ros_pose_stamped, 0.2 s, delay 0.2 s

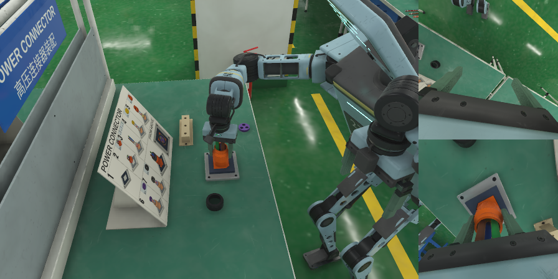R 527 -247 73, -1 0 -100, 83 -57 -1, 57. L 430 257 375, 0 0 -100, 0 100 0, 110. Base. Camera 866 545 898, -26 -70 -66, -92 38 -3
right_pose: {position: {x: 0.5267, y: -0.2474, z: 0.0727}, orientation: {x: -0.885, y: -0.466, z: 0.005, w: 0.002}}
right_gripper: {position: 0.0569}
left_pose: {position: {x: 0.4298, y: 0.2568, z: 0.3746}, orientation: {x: 0.000, y: 1.000, z: -0.001, w: 0.001}}
left_gripper: {position: 0.1100}
base: {forward: 0.0000, left: 0.0000, turn_left: 0.000}

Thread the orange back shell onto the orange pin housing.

right_pose: {position: {x: 0.5296, y: -0.2509, z: 0.0716}, orientation: {x: -1.000, y: -0.027, z: 0.000, w: -0.002}}
right_gripper: {position: 0.0509}
left_pose: {position: {x: 0.4305, y: 0.2565, z: 0.3744}, orientation: {x: 0.000, y: 1.000, z: -0.001, w: 0.000}}
